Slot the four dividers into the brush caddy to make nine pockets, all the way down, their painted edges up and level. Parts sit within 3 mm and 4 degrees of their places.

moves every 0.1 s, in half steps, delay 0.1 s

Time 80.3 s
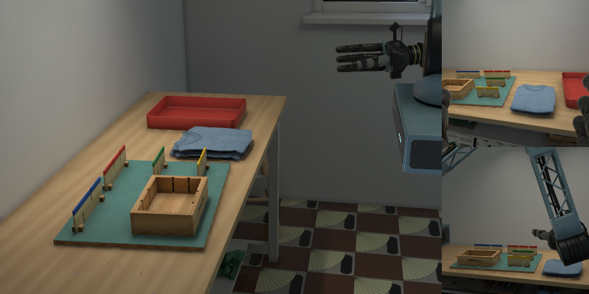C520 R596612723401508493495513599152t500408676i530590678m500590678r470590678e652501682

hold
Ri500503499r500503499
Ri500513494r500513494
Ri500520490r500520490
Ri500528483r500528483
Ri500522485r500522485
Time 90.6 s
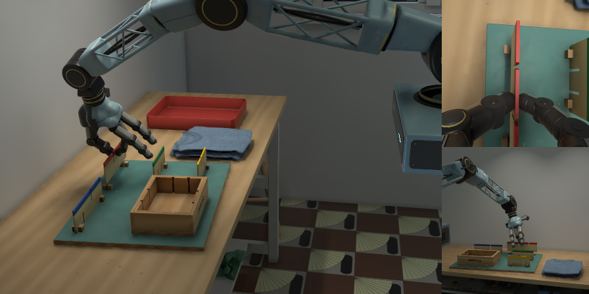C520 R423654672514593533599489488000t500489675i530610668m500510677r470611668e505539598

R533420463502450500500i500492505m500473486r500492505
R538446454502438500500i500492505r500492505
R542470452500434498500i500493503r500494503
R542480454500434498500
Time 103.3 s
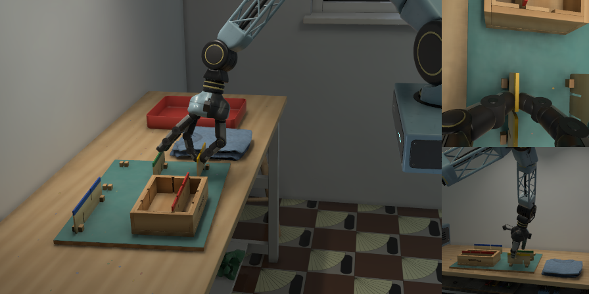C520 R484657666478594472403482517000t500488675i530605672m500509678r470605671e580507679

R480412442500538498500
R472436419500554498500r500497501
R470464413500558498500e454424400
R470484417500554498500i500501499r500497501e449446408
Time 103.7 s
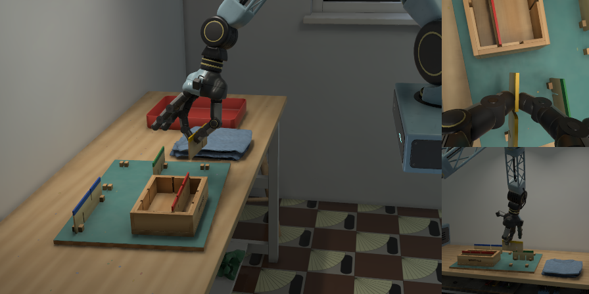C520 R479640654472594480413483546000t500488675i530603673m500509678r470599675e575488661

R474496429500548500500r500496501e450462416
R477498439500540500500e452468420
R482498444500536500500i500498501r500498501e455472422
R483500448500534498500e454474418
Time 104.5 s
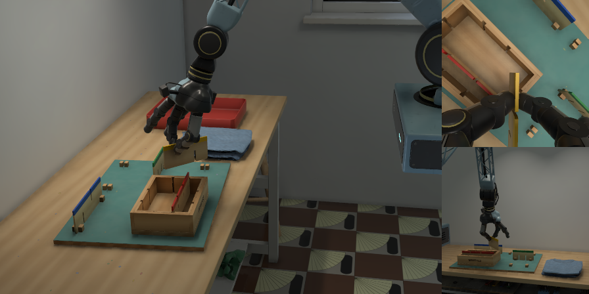C520 R470639631466594496448485584000t500488675i530601674m500509678r470595676e558478632

R484498458500526500500e465488412
R484498460500528500500e467490410
R484500460502528500500i500497501e469494409
R484502458502528500500
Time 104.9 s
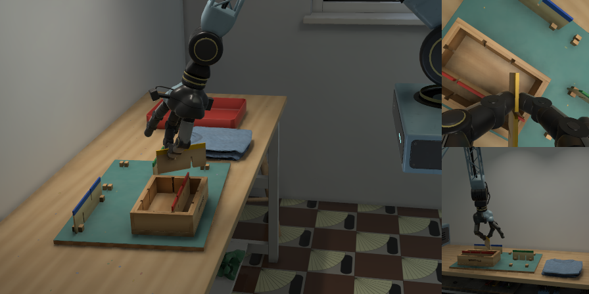C520 R467639623466594503466485593000t500488675i530597675m500509678r470595676e551476615

R484502458500528500500
R484500458500528498500
R482502456502530498500e478506412
R481504452502532500500e477510410
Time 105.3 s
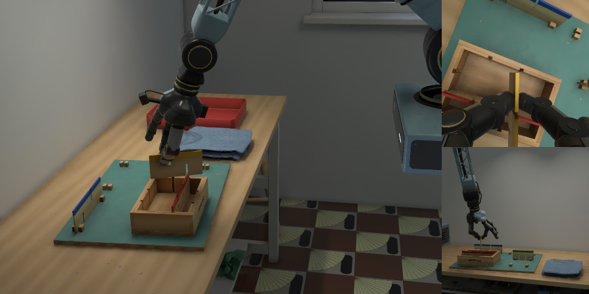C520 R463640613468594510488486598000t500488675i530595676m500509678r470595676e545476594

R483506450502532500500e480512414
R484510456500530500500e478516418
R485518462500528500500e477522424
R490516473502518500500e482518446
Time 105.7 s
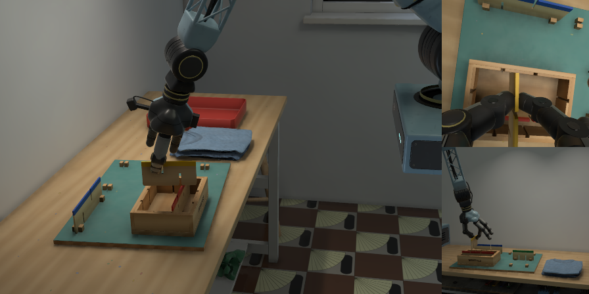C520 R460641604471594517511486598000t500488675i530595676m500509678r470595676e541479578

R496508486e492510473
Re499502492
hold
hold
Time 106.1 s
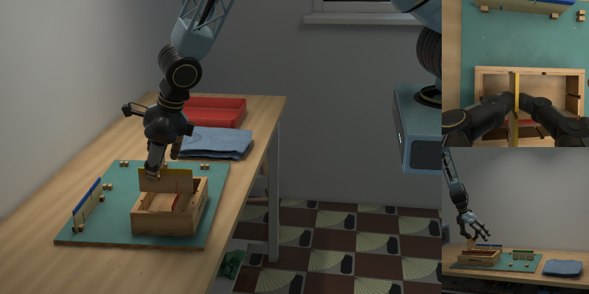C520 R459643601472594519516485598000t500488675i530595676m500509678r470595676e540480575

R500504502
R501506504
R499510504500502502500
R499510504
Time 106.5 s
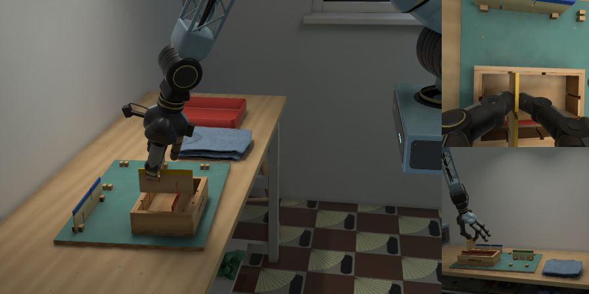C520 R459644601472594519516485598000t500488675i530595676m500509678r470595676e539481574

R504510501501500506500
R508510501502500514500
R510508499502500514500
R506508497501500510500
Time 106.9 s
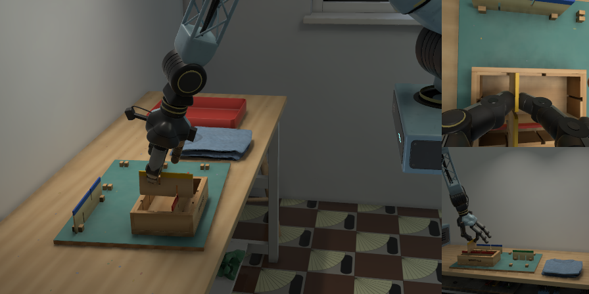C520 R459646602468592520517485597000t500488675i530595676m500509678r470595676e538482570

R500510502
R502512502500500502500
R502510500
R502510500
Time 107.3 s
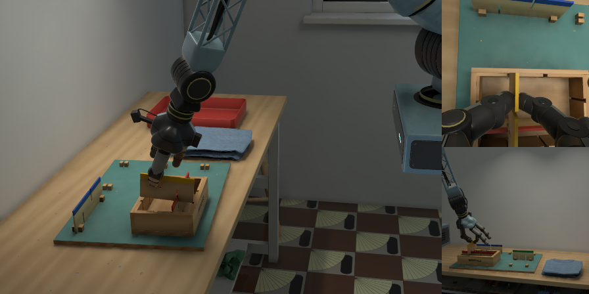C520 R460648602463591520518485597000t500488675i530595676m500509678r470595676e537484565

R502512500
R502512500
R502510500
R502510500500500498500
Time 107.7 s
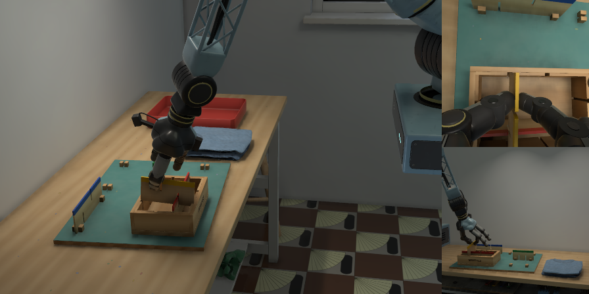C520 R460650602463591520518485597000t500489675i530595676m500509678r470595676e536486563

R500512500499500494500
R498512500499500492500
R498512502499500492500
R496510501499500492500
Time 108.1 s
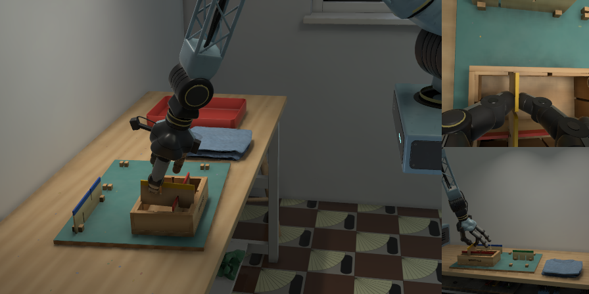C520 R459652602467592520517485597000t500488675i530595676m500509678r470595676e534487567

R496510503499500494500
R496510501499500494500
R498510500
R498510500500500498500
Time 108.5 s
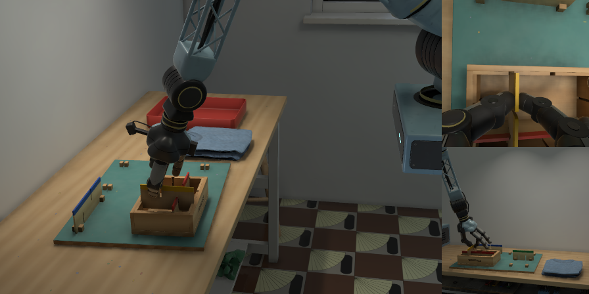C520 R459655602471594520517485597000t500488675i530595676m500509678r470595676e532489570

R500510500
R500510500500500498500
R500512500
R500512502
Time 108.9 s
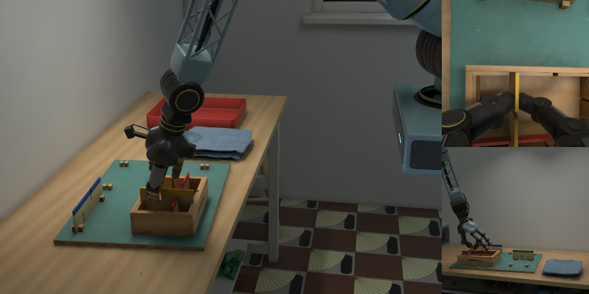C520 R459657602472594520517485597000t500488675i530595676m500509678r470595676e530490571

R500510502
R500510500
R500512500
R500512500
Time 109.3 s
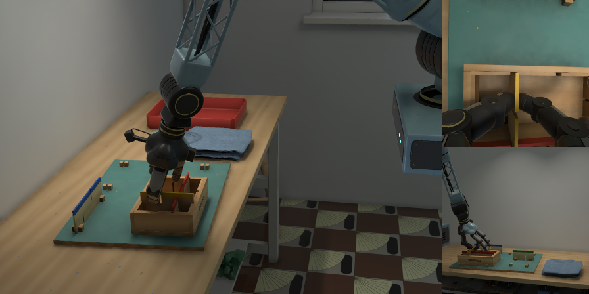C520 R459659602472594519517485597000t500488675i530595676m500509678r470595676e529492570

R500510502
R500510502
R500508500
hold
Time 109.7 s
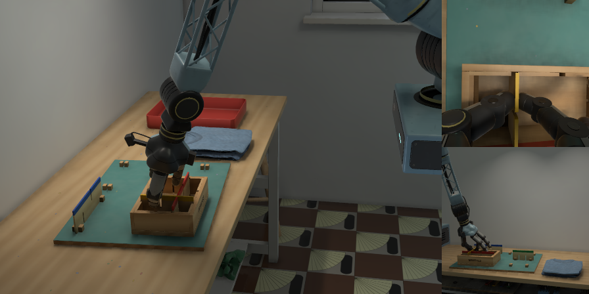C520 R459661602472594519517485597000t500489675i530595676m500509678r470595676e528493570

hold
R500502502t500512495m500480490
R500498502t500503499m500495498
Rt500499500m500501500
hold
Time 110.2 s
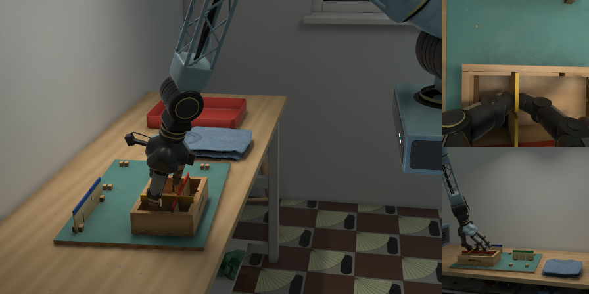C520 R459661602472594519517485597000t500487676i530595676m500510678r470595676e528493570

hold
Rt500500499m500500499
Rt500497499m500503499
hold
R500494500m500502500
R500470500t500496500i500510495m500505500r500510495
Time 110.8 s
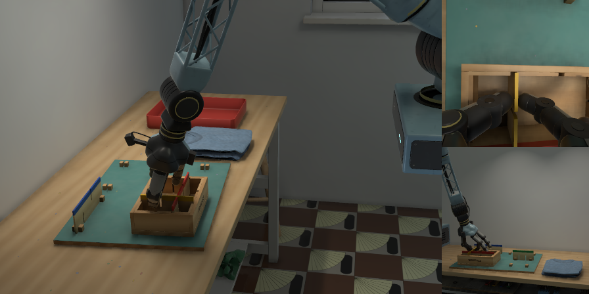C520 R459661602472594520517485597005t500484675i530595676m500513677r470595676e528493570

R496448501500496500500t500493501i500519489m500508501r500517491
R480438505500480500500t500490501i500520488m500510501r500520488
R465444511500464498500t500489500i500518488m500510500r500516489e526466585
R454458517500454498500t500492500i500511492m500507500r500513490e516480601
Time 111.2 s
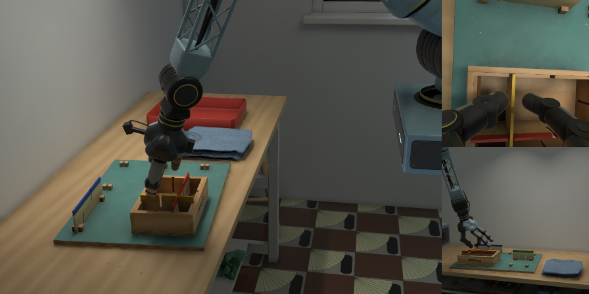C520 R456651602470594517508484598022t500477676i530614666m500522678r470612667e534485579

R452474517498452498500i500508494r500509492e507496606
R452488515498450498500i500504496r500506495e501510607
R450494517498450500500e499518607
R450494517498448500500r500502499e499526607
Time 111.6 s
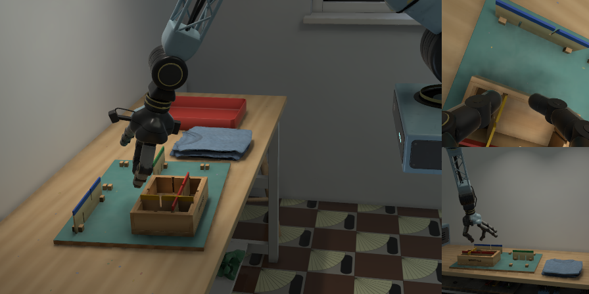C520 R447646605468594508478484596033t500471676i530623658m500527678r470623658e535485594

R448496517498448500500i500501499e497532607
R448500515496446501500e495542606
R446502516496444501500e494554612
R444504518496442499500
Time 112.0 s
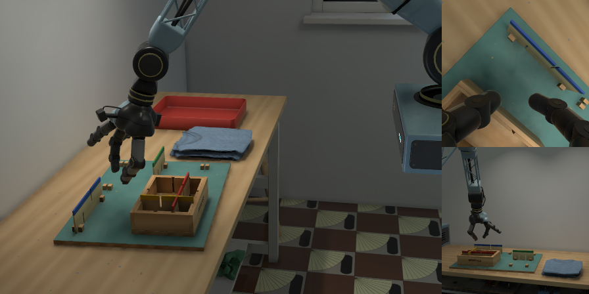C520 R436645608468595494439485578033t500470676i530624657m500527678r470625657e533494619

R440504521494442499500
R438506521492440501500
R440510519492442501500
R442514518490444501500
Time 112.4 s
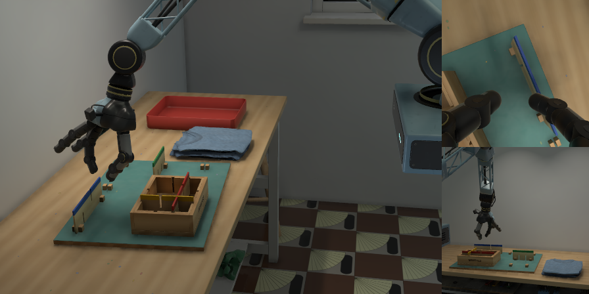C520 R423646612475595479412487546033t500470676i530624657m500527678r470625657e531512640

R452520515490454501500
R466528515492468501500
R481524507494482501500
R492514501498492500500
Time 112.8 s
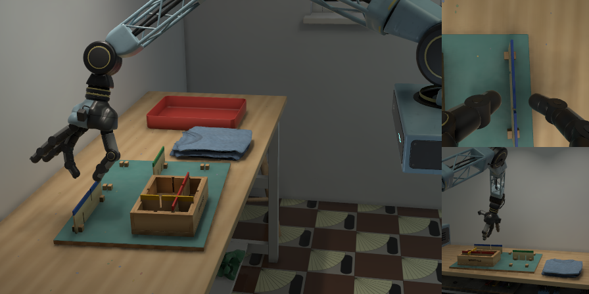C520 R415651615484593468402490519033t500470676i530624657m500527678r470625657e526530648

hold
hold
hold
R500520502t500503500m500496500
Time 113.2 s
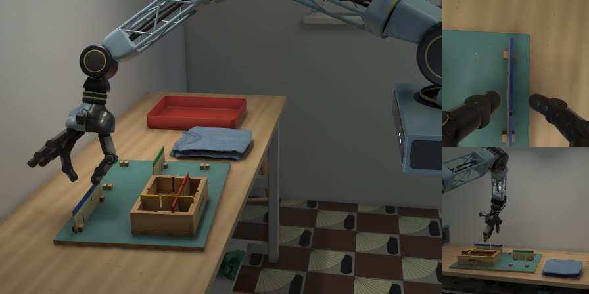C520 R414652615484593467402490517033t500470676i530624657m500527678r470625657e526531648

R501538504500500502500t500505500m500495500
R501550504m500495500
R501548504t500505500m500495500
R502538500t500505500m500495500
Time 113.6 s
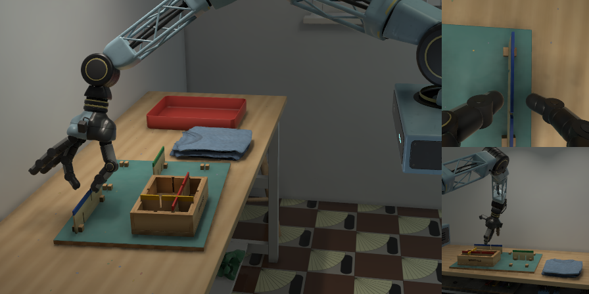C520 R414658615484593467402489517025t500474676i530624657m500523678r470625657e525535648

R500528500t500505500m500495500
R500512500t500505500m500495500
Rt500505500m500495500
Rt500505500m500495500
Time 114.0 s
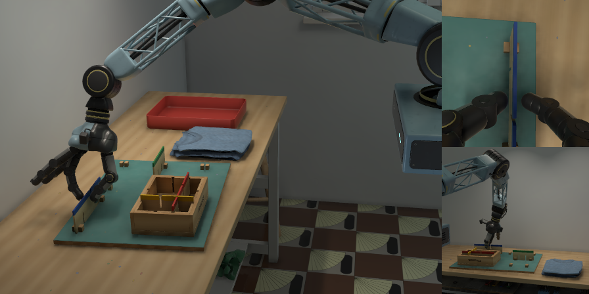C520 R415664615484593467402489517013t500480676i530624657m500516678r470625657e524538648

Rt500505500m500495500
Rt500504500m500495500
R500500500t500505500m500495500
Rt500504500m500495500
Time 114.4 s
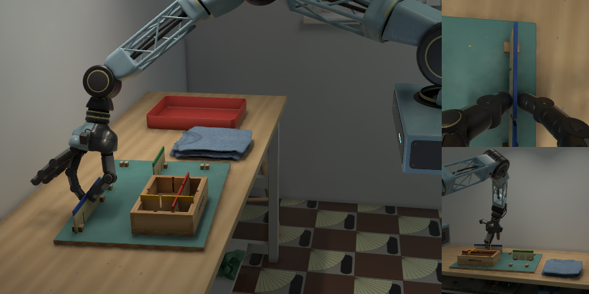C520 R415664615483593467402489517003t500485676i530624657m500511678r470625657e524538648

Rt500503499m500494497
Rt500509495i500496504m500483491r500497503
Rt500516492i500493506m500473485r500493506
Rt500518491i500493506m500471484r500491508
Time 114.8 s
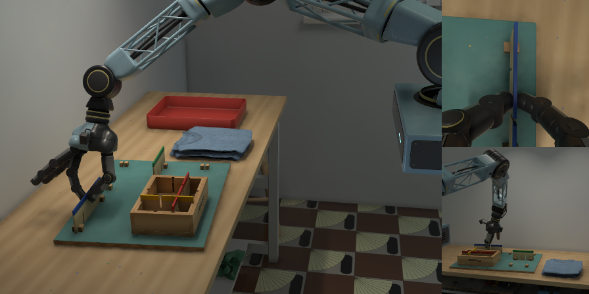C520 R415664615484593467402489517000t500487675i530623659m500509678r470623658e524538648

Rt500518491i500492506r500492506
R500494500i500492506r500492506
R500474500i500492506r500493505
R502448500i500492505
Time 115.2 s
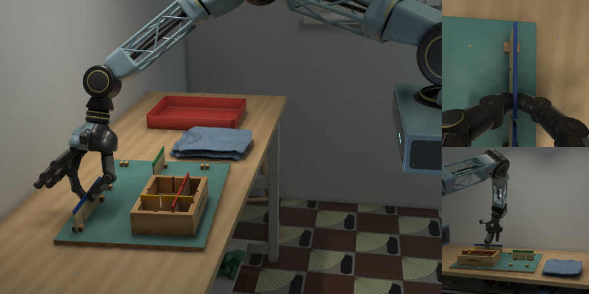C520 R415664615484593467402489517000t500487675i530614665m500508677r470611668e524538648

R510422501i500492505e523448505
R524410499i500492505r500501499e534434509
R550414497i500492505e549420515
R578428493
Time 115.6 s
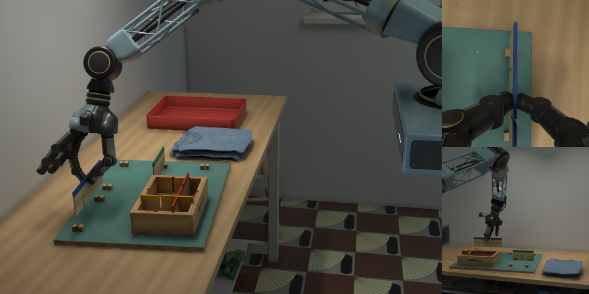C520 R418647615483593467402488517000t500487675i530604672m500508677r470605672e531523650

R598454494
R606476493
R610492493499500496500
R610500493
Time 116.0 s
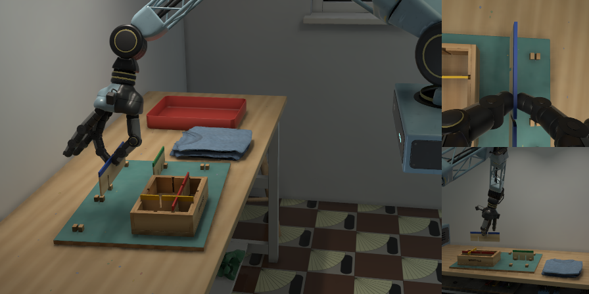C520 R438639614483593467402488518000t500487675i530599675m500508677r470603674e545506653

R606504493497498496500e555460520
R594510495e549472521
R570516496e532484516
R546518496e516494510
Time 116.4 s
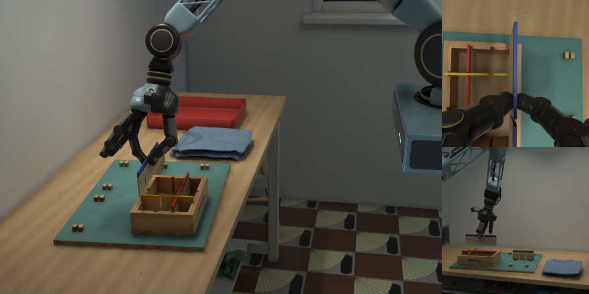C520 R459640613484593467402489517000t500487675i530599675m500508677r470603674e555499656

R522514497e505500505
R508506501e500502502
Re500502500
hold
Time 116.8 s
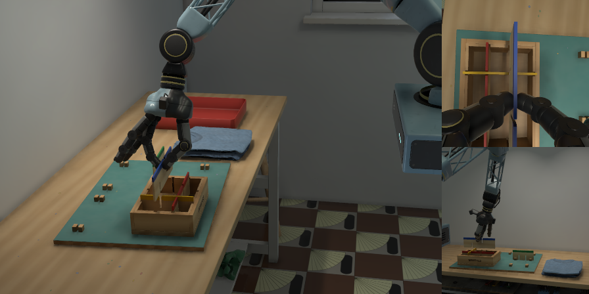C520 R463643612484593466402490517000t500487675i530599675m500508677r470603674e555499657

hold
R500502502
R500506502
R499508504
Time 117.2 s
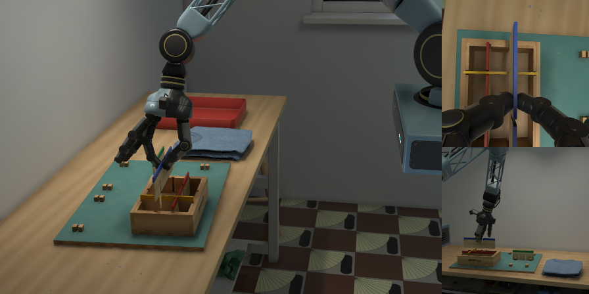C520 R463643612485593466402490517000t500487675i530599675m500508677r470603674e555499657

R499508504502502500500
R501508504502502502500
R502508502
R503508504496500501500
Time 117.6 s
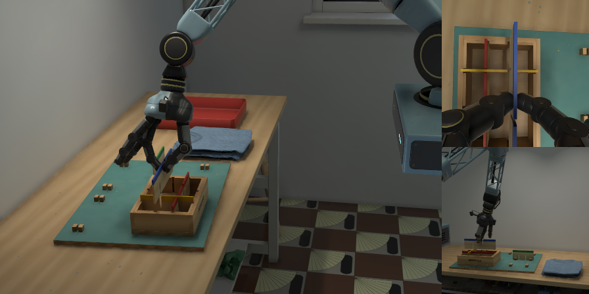C520 R463645613484593467402489518000t500487675i530599675m500508677r470603674e555500657

R501510506492500501500
R501510506490500501500
R501510504492500501500
R500510500
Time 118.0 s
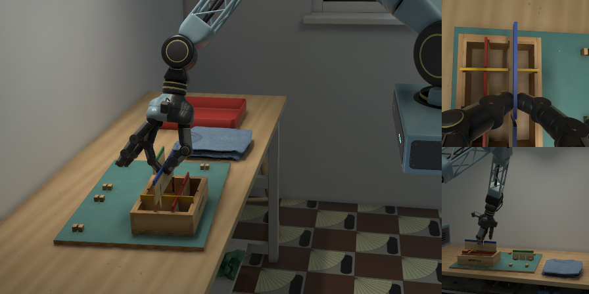C520 R463647614483591462402490518000t500487675i530599675m500508677r470603674e556505663

R500512500
R500510500
R500510500
R500510502
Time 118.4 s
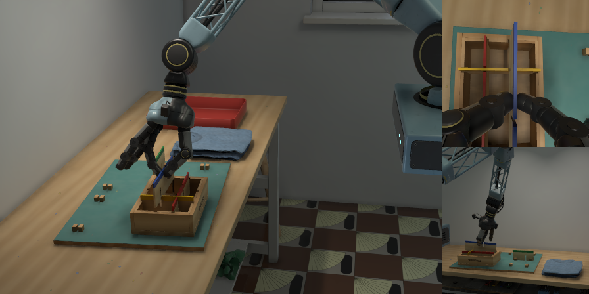C520 R463649614483591462402490518000t500487675i530599675m500508677r470603674e555506663

R500510502
R500510502
R500510502
R500510500504500499500
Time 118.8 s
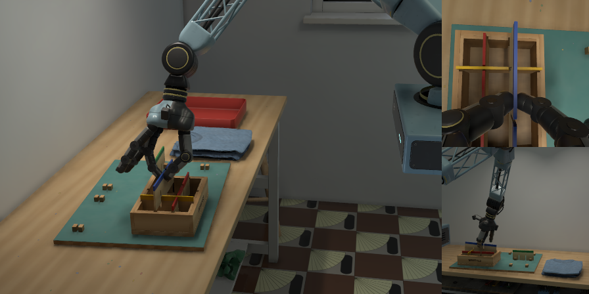C520 R463651614483591462402490518000t500487675i530599675m500508677r470603674e555508664

R500510498506500501500
R499510496506500501500
R501510496506500499500
R500510498
